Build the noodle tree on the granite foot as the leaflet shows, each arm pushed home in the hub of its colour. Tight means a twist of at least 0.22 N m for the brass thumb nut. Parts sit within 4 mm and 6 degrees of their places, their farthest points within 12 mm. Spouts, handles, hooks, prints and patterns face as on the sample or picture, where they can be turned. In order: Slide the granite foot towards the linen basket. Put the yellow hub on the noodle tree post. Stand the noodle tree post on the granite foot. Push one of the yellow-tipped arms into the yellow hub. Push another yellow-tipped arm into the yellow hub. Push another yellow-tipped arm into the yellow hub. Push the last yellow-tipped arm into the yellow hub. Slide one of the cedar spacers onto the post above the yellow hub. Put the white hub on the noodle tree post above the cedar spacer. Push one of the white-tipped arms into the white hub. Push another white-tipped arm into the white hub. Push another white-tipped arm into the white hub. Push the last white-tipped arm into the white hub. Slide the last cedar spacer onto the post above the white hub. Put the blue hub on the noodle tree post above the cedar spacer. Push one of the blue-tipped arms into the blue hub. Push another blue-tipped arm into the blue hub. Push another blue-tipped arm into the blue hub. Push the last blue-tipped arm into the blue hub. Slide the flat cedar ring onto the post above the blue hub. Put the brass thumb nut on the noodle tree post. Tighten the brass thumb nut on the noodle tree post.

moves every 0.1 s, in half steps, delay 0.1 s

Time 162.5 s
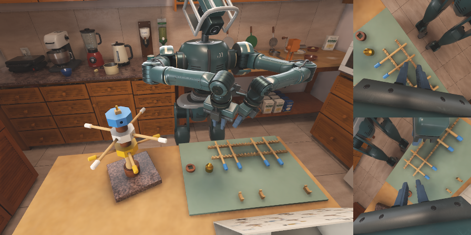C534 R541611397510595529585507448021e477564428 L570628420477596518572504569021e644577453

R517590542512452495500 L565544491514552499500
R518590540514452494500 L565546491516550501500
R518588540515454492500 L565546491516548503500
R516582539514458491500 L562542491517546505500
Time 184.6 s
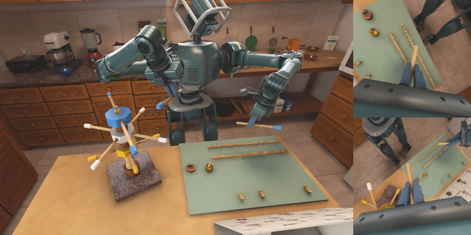C534 R494571396532591526589480459009e430558429 L575618409482597515553497585009e630567460

R427426480498516493500e479438545 L461474489496470502500e488496492
R430428483498514493500e486426552 L465480491496474502500
R434432484497514495500e496422553 L473482492496478502500
R445442486497512495500e505430545 L480486495496484502500
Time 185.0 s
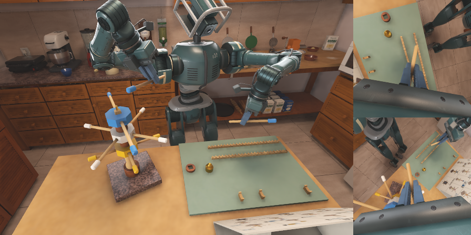C534 R481557393539590521584476451009e427548436 L568614407479597508536500593009e628566459

R460458488498510496500e510446533 L487490496499490501500
R478480494e508470518 L491494498499494501500
R491494498e505488507 L497498497
hold
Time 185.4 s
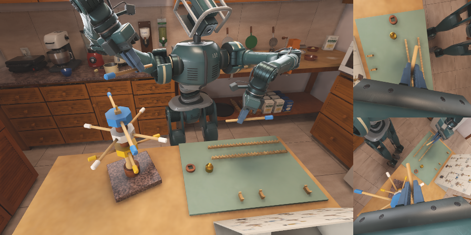C534 R472548391543589517579472446009e429537443 L565611406477597504528502596009e627565459

hold
hold
B500496495
B500489487
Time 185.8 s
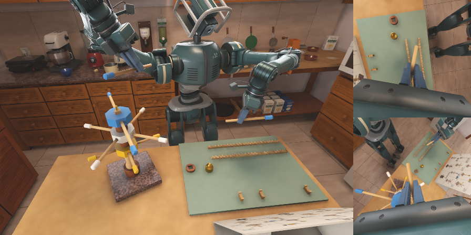C534 R472548391543589517579473446009e429537443 L565611406477597504527503596009e627565459

B499481477
L494500500501500499500 B499475470
B499470464
B499468462
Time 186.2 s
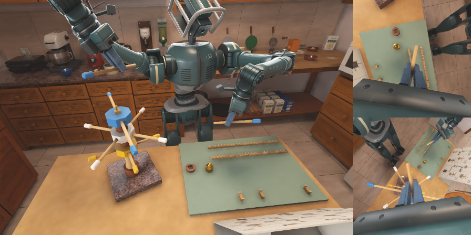C534 R451548393544589514574473439009e413537449 L545611401478597506535502593009e612565448

B499467461
B499471465
B499475470
B499482479
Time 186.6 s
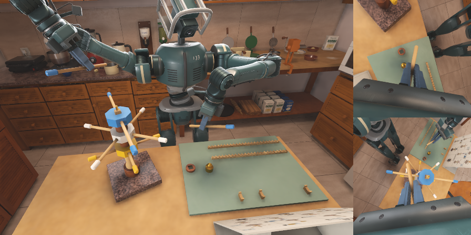C534 R428548398545589510568472432009e398537456 L523611396479597508544502590009e596565438

B499490488
hold
R506498500
hold
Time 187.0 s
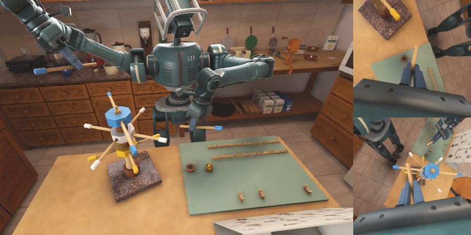C534 R421548401546589508566472430009e390537461 L516611396479597509547502588009e588565434

hold
hold
hold
hold
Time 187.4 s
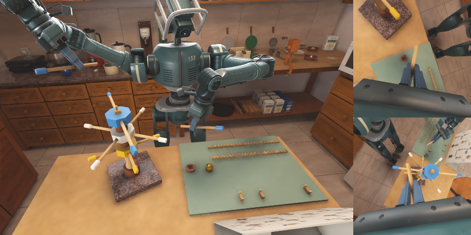C534 R422548400545589508566473430009e391537460 L516611396479597509547502588009e588565435

R501514487499502499500 L484490499499490501500
R503532473500506497500 L467480498497476503500
R505550456500510494500 L447466496496462507500
R507564442498512493500 L435456495496452510500
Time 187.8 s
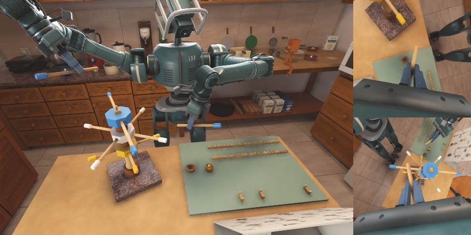C534 R422552397547588507564472429009e391538459 L512609395476597505536504593009e587564434

R508570434497514492500 L425450497496446513500
R507572432497514492500 L420448496498444514500
R507574432498514493500 L420448496500444518500
R507574432498514493500 L420448496501444520500
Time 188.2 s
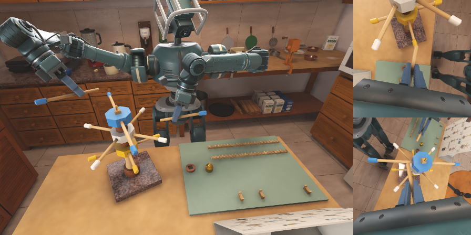C534 R424567383552585501555467423009e390544454 L496598394468594492497508600009e580557434

R509570436497514492500 L426450496503446521500
R508564440497512492500 L430454497503450521500
R504550453498510493500 L447464496504462517500
R504536469 L463474496502474513500
